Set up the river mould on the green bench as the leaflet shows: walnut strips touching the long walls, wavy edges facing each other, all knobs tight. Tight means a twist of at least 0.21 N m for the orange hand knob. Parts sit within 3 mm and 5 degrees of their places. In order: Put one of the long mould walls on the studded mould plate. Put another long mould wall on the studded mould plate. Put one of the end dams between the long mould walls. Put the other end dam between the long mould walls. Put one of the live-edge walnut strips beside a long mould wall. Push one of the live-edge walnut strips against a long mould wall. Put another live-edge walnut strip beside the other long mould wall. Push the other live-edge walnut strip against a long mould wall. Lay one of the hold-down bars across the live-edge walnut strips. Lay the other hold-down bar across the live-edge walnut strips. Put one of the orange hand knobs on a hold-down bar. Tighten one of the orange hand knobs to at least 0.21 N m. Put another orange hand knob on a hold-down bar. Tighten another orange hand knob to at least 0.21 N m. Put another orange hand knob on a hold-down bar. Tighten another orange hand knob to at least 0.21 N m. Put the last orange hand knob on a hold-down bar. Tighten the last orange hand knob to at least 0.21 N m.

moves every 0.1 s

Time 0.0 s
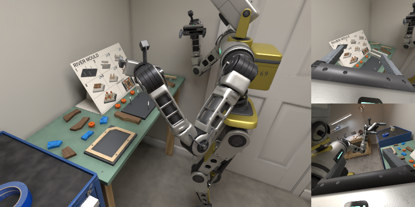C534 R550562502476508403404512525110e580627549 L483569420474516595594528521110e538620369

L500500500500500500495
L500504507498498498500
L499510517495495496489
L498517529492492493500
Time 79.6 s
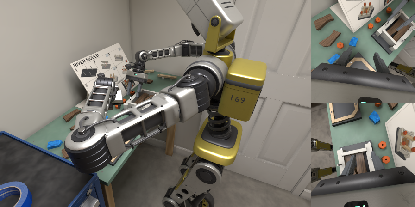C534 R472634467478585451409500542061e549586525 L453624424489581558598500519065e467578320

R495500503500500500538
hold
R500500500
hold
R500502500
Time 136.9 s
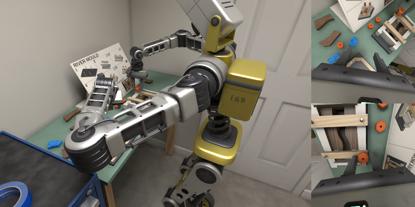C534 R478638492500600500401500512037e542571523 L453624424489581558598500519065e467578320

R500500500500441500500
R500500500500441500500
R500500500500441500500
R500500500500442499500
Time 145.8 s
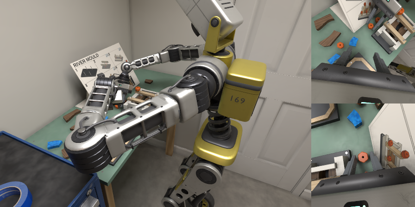C534 R451651466478584451409500541039e531589511 L453624424489581558598500519065e467578320

R500505500
R500504500
R500504500
hold
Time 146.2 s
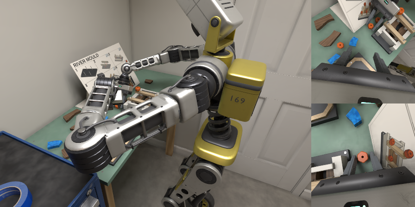C534 R451653466478584451409500541039e531590511 L453624424489581558598500519065e467578320

hold
R500500500500500500461
hold
hold
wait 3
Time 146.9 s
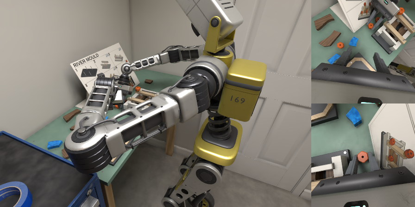C534 R451653466478584451409500541029e531590511 L453624424489581558598500519065e467578320

R500488500
R500475500
R502463501
R508457502500501500500
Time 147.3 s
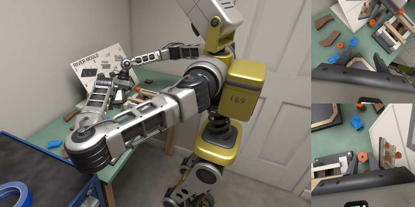C534 R451643467478584451409500541029e532585513 L452624424489581558598500519065e467578320

R521462505500505500500
R536473508500508500500
R545486510500509500500
R548494511499509499500
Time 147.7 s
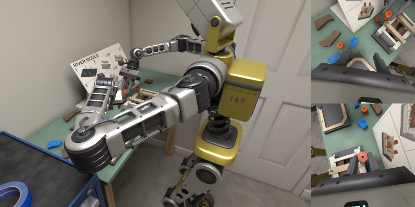C534 R465631470472584454414499551029e546578525 L453624424489581558598500519065e467578320

R549500511499509499500
R550501511500510500500e551492516
R550501510500510500500
R548501510500509499500
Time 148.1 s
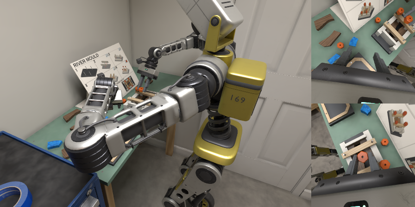C534 R487630476465584458423499563029e568575533 L453623424489581558598500519065e467578320

R543502510499508499500
R535503508499507499500
R524506505500505499500
R513508503
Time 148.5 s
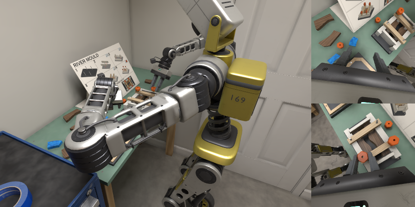C534 R502632479461584462430500571029e586574534 L453624424489581558598500519065e467578320

R505507501500501500500
R501504501
hold
hold
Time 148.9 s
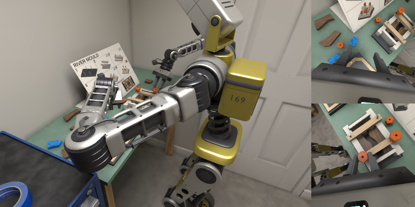C534 R503634480461584462431500572029e587574534 L453624424489581558598500519065e467578320

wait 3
R500501499
R500503499
R500504499
R500505500
